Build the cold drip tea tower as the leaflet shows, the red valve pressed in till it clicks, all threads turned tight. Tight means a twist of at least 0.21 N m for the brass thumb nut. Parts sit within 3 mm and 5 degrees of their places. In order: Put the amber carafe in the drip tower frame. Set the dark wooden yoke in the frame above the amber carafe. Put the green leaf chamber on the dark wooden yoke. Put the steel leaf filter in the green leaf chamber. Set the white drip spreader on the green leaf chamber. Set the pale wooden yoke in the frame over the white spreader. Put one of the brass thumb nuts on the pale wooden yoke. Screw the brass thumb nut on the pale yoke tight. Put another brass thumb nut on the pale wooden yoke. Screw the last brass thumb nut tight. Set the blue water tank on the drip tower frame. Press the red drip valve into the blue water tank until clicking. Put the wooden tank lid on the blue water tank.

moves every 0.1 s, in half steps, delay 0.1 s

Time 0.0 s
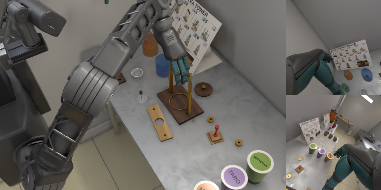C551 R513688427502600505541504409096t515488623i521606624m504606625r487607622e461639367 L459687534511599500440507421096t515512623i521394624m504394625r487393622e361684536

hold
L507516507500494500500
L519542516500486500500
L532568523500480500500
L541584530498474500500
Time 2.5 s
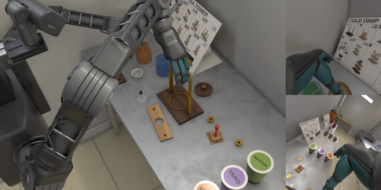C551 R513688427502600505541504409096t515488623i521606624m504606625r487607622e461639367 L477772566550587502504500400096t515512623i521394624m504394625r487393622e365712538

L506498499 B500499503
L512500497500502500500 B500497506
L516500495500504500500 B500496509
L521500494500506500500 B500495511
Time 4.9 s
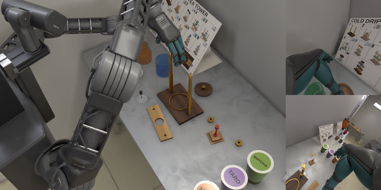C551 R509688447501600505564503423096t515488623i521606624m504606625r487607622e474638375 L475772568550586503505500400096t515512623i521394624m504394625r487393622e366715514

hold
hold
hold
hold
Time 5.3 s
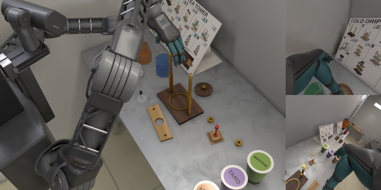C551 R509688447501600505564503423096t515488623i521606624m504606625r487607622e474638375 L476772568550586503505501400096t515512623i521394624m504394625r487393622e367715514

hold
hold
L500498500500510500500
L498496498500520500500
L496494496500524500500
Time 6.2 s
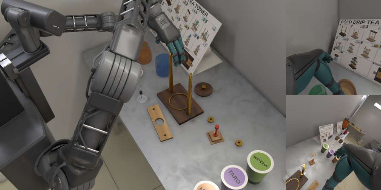C551 R509688447501600505564504423096t515488623i521606624m504606625r487607622e474638375 L474771565549587489477501403096t515512623i521394624m504394625r487393622e360713515

L484494480500534500500
L480494482500534500500
L480498482498532500500
L487506485498526500500
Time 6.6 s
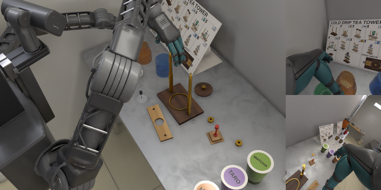C551 R509688447501600505564504423096t515488623i521606624m504606625r487607622e475638375 L470770561544587478454501411096t515512623i521394624m504394625r487393622e354712516

L497516488500518500500
L501512490
hold
L500500500
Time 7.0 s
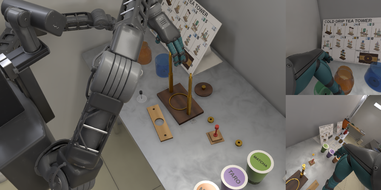C551 R509688446501600505564504423096t515488623i521606624m504606625r487607622e474638375 L469772558543587474447501415096t515512623i521394624m504394625r487393622e353714516

hold
L502502500
L507514495
L513528491
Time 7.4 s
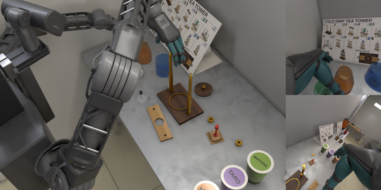C551 R509688447501600505564504423096t515488623i521606624m504606625r487607622e474638375 L470773558543587474447501415096t515512623i521394624m504394625r487393622e354714515

L519538488
L521542488
L521544488
L521544488
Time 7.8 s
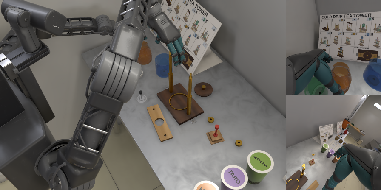C551 R509688447501600505564503423096t515488623i521606624m504606625r487607622e474638375 L474780556542587474447500415096t515512623i521394624m504394625r487393622e357717515

L521542488
L519540488
L515532489
L511524493
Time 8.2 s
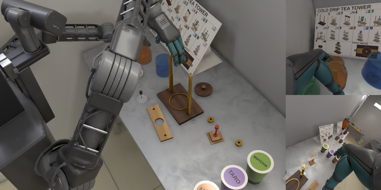C551 R509688447501600505564503423096t515488623i521606624m504606625r487607622e474638375 L478789553542587474447500415096t515512623i521394624m504394625r487393622e363721514

L506512497
hold
hold
hold
L500500500t500496501i500505501m500505500r500505500
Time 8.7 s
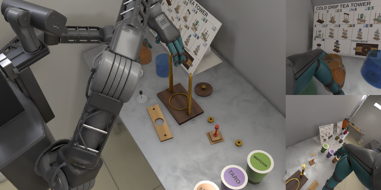C551 R509688447501600505564503423096t515488623i521606624m504606625r487607622e474638375 L479791553542587474447501415096t515512623i521395624m504394625r487393622e365722513

hold
Li500507501m500505500r500505500
Lt500493500i500506500m500505500r500505500
Li500505500m500505500r500505500
Lt500495500i500504500m500505500r500505500
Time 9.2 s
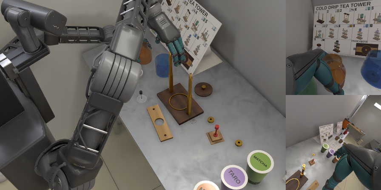C551 R509688447501600505564504423096t515488623i521606624m504606625r487607622e474638375 L479791553543587474447501415090t515507624i521403626m504400625r488400622e365722513

Lt500494500i500505500m500505500r500505500
Lt500494500m500505500r500505500
Lt500499500i500499500m500505500r500505500
Lt500495501i500502500m500501500r500506500
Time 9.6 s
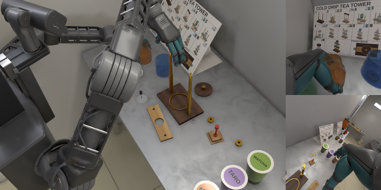C551 R509688447501600505564504423096t515488623i521606624m504606625r487607622e474638375 L479791553542587474447501415079t515500624i521407625m504406625r488407622e365722513

Lt500488501i500506501m500502500
Lt500479501i500511501m500504500
Lt500478500i500511501m500506500r500503500
hold
hold
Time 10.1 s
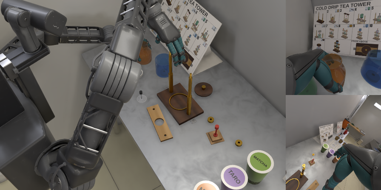C551 R509688447501600505564504423096t515488623i521606624m504606625r487607622e474638375 L479791553543587474447501415076t515499625i521408626m504406625r487410621e365722513

L500482498
L499460492i499511500
L496442474500498500500e473466510
L493436449498496500500
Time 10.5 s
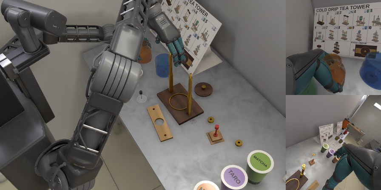C551 R509688447501600505564504423096t515488623i521606624m504606625r487607622e475638375 L479786551543587474448501415076t515498625i522408626m504406625r487411621e361719514

L493434425498494500500
L490440409498492502500
L491444401500492502500
L491448399500490502500
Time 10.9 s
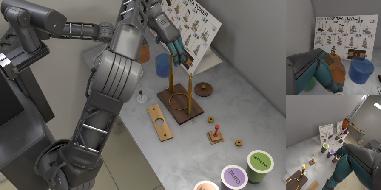C551 R509688447501600505564504423096t515488623i521606624m504606625r487607622e475638375 L477772535544587476452500412076t516498625i521408625m504406625r487411621e353714516

L491454395498490502500
L494458393498490502500
L494464391498490502500
L496468389500490502500
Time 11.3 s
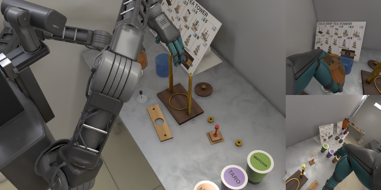C551 R509688447501600505564504423096t515488623i521606624m504606625r487607622e475638375 L474763513545587480460500409076t516498625i521408625m504406625r487411621e353712516

L496472387500490502500e538496499
L498476385500490502500e554494497
L502486386498488502500e567500494
L508492386500488500500
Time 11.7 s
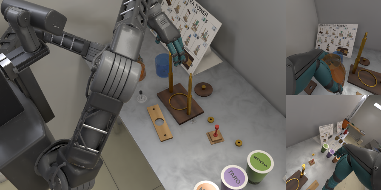C551 R509688447501600505564504423096t515488623i521606624m504606625r487607622e475638375 L473758492546587483466499406076t516498625i521408625m504406625r487411621e360712515

L514504387500486500500
L520516387500484502500
L533534397502480502500
L548548412502478500500e624506441
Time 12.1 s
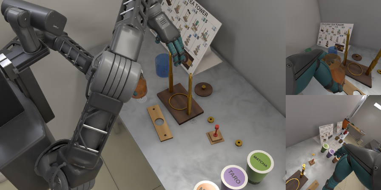C551 R508688447501600505564503423096t515488623i521606624m504606625r487607622e474638375 L476759465548587489478499402076t516498625i521408625m504406625r487411621e386716508

L565558444502474500500e616482436
L578560481502472500500e596494434
L585554516502472500500
L587544540500472498500
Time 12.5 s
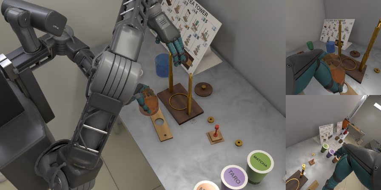C551 R509688447501600505564503423096t515488623i521606624m504606625r487607622e474638375 L491771456549587500498501400076t516498625i521408625m504406625r487411621e407717494

L589534560500474498500
L586526568500478498500t499480500i498511501m501506500r501504500
L578520567500482498500
L569520560498484500500e528524454
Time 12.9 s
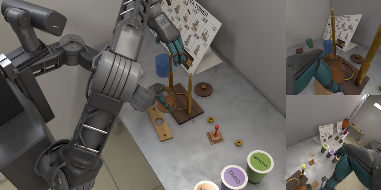C551 R509688447501600505564503423096t515488623i521606624m504606625r487607622e474638375 L508778467549587508515501401076t515498625i521408625m504406625r487411621e413719486

L554520545498490500500
L540518530500494498500
L523510516
hold
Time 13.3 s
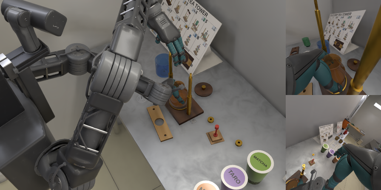C551 R509688446501600505564503423096t515488623i521606624m504606625r487607622e474638375 L520782476549586512523500403076t515498625i521408626m504406625r487411622e419723476

hold
hold
L499502508
L499504510
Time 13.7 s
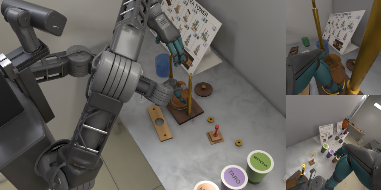C551 R509688446501600505564503423096t515488623i521606624m504606625r487607622e474638375 L521782476549586513524500403076t515499625i521408626m504407625r487411622e420723475

L497508512
L497512512
L499514512
L499514512
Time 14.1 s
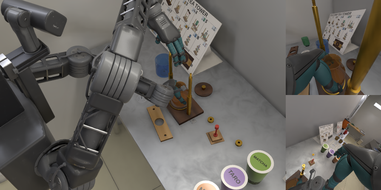C551 R509688446501600505564503423096t515488623i521606624m504606625r487607622e475638375 L521784476549586513524501403076t515499625i521408626m504407625r487411622e420724475

L499514512
L497514512
L500494504500500500500
hold
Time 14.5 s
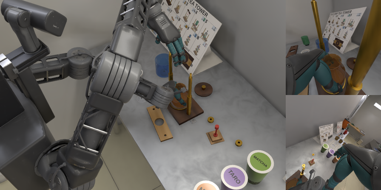C551 R509688446501600505564503423096t515488623i521606624m504606625r487607622e475638375 L521786476549586514524501403076t515499625i521408626m504407626r487411622e420725474

hold
hold
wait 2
L500492504
L500484504
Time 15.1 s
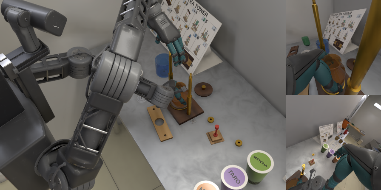C551 R509688446501600505564503423096t515488623i521606624m504606625r487607622e475638375 L521784476549586514525502403076t515499625i521408626m504407625r487411622e420724474

hold
hold
L500498504
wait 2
L499500508
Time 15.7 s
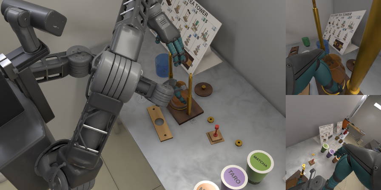C551 R509688446501600505564503423096t515488623i521606624m504606625r487607622e474638375 L521782476549586514525501403076t515499625i521408626m504407625r487411622e420723475

L499502512
L501504516502502500500
L500498502500500500500
hold
hold
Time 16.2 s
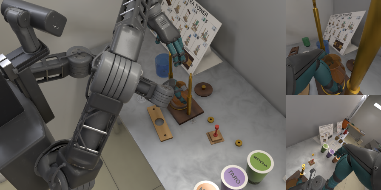C551 R509688446501600505564503423096t515488623i521606624m504606625r487607622e475638375 L521783476549586515525502403076t515499625i521408626m504407626r487411622e420723474

hold
hold
hold
L500492504
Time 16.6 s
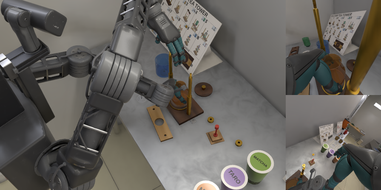C551 R509688446501600505564503423096t515488623i521606624m504606625r487607622e474638375 L521782476549586514525501403076t515499625i521408626m504407625r487411622e420723474

L500484504
L500486504500502500500
L502492504
hold
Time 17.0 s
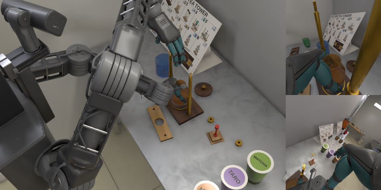C551 R509688446501600505564503423096t515488623i521606624m504606625r487607622e474638375 L521780476549586514525501403076t515499625i521408626m504407626r487411622e420722475

hold
L502498504
L501504506
L501508510
L501510512
L500498502500500500500
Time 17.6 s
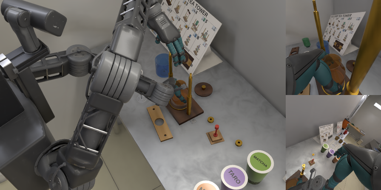C551 R509688446501600505564503423096t515488623i521606624m504606625r487607622e474638375 L521781476549586514525501403076t515499625i521408626m503407626r487411622e420722475

L500494504
hold
hold
hold
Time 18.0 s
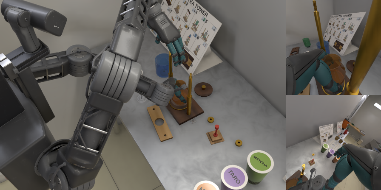C551 R508688446501600505564503423096t515488623i521606624m504606625r487607622e474638375 L521781476549586514525502403076t515499625i521408626m504407626r487411622e420722475

hold
L501490506500504500500
L501482506
L499484506
Lt498480499
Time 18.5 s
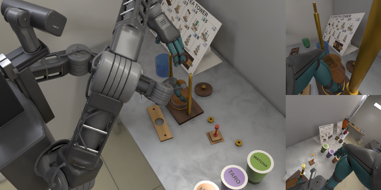C551 R508688446501600505564503423096t515488623i521606624m504606625r487607622e474638375 L521779476550586514524502403076t515499625i521408626m503407626r487411622e420721476

hold
hold
L501500506
L499504508
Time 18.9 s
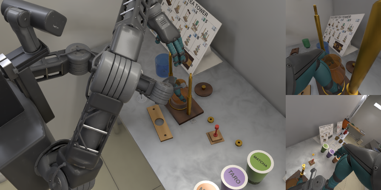C551 R509688446501600505564503423096t515488623i521606624m504606625r487607622e474638375 L521779476550586514524501403076t514499624i521409626m503407626r487411622e420721476

L499508508t501479500i499509500m502505500
L499512510
L499514510
L500498502500500500500
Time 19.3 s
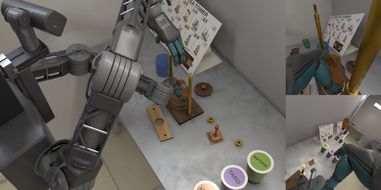C551 R509688446501600505564503423096t515488623i521606624m504606625r487607622e474638375 L521780476549586514524502403076t514499624i521409626m504407626r487411622e420722475

L500492504498502500500
hold
hold
hold
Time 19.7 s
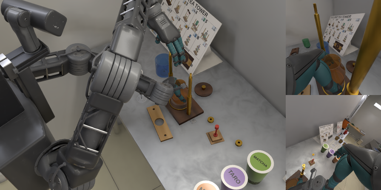C551 R508688446501600505564503423096t515488623i521606624m504606625r487607622e474638375 L521780476549586514524502403076t514499624i521409626m504407626r487411622e420721476

hold
L501490508
L501484508
L501486508
L499492508t502479500i498509500
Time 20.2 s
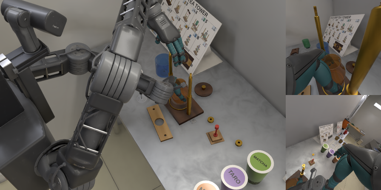C551 R508688446501600505564503423096t515488623i521606624m504606625r487607622e474638375 L521778476550586513524501403076t514499624i521409626m504408626r487411622e420721476

hold
hold
hold
L501502508
L501506510t499479500
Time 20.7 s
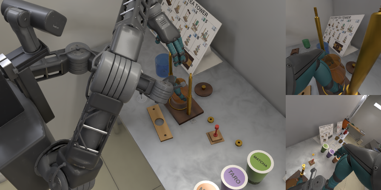C551 R509688446501600505564503423096t515488623i521606624m504606625r487607622e474638375 L521778476550586513524501403076t516499624i520409625m504408626r487412622e419720477

L501510512
L501512514500502502500
L500496504500500500500
L499492506
